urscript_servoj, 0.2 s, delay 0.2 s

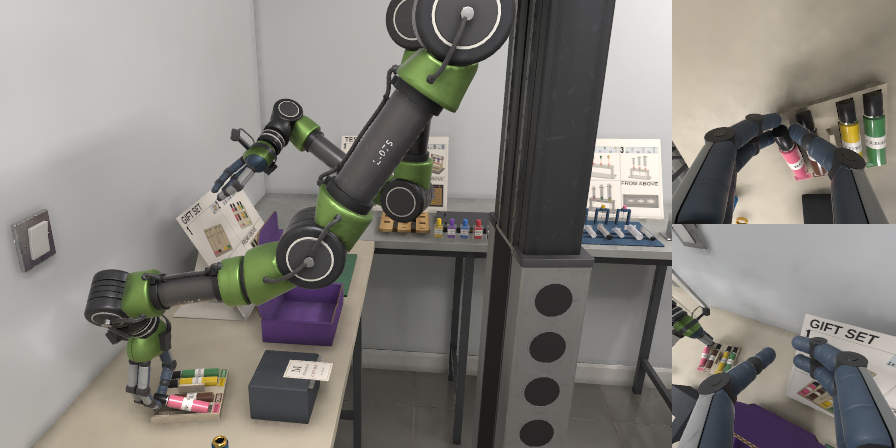R joints 23 -3 126 65 -106 58, 522 -222 1178, 72 26 -64, 34 -94 0, 18, tips 0 -18 146, 12 17 147, -12 17 147. L joints -3 26 54 35 -92 73, 585 137 896, -1 6 -100, -32 -95 -5, 9, tips 0 13 145, 12 -11 145, -12 -15 147. Torso joints 799. Base. Camera 216 977 1531, 4 -94 -34, -100 -3 -2
servoj([0.3939, -0.0472, 2.2041, 1.1297, -1.8476, 1.0139]) # right
rq_move(219) # right
set_thumb([0.000, -0.018, 0.146]) # right
set_index([0.012, 0.017, 0.147]) # right
set_middle([-0.012, 0.017, 0.147]) # right
servoj([-0.0554, 0.4495, 0.9478, 0.6151, -1.6081, 1.2659]) # left
rq_move(236) # left
set_thumb([0.000, 0.013, 0.145]) # left
set_index([0.012, -0.011, 0.145]) # left
set_middle([-0.012, -0.015, 0.147]) # left
set_torso([0.799])
set_base([0.000, 0.000, 0.0000])

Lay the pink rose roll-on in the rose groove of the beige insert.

servoj([0.3933, -0.0460, 2.2023, 1.1293, -1.8470, 1.0138]) # right
set_thumb([0.000, -0.017, 0.145]) # right
servoj([-0.0571, 0.4421, 0.9326, 0.6152, -1.5867, 1.2526]) # left
rq_move(255) # left
set_thumb([0.000, 0.009, 0.143]) # left
set_middle([-0.012, -0.008, 0.145]) # left
set_base([0.000, 0.000, 0.0001])
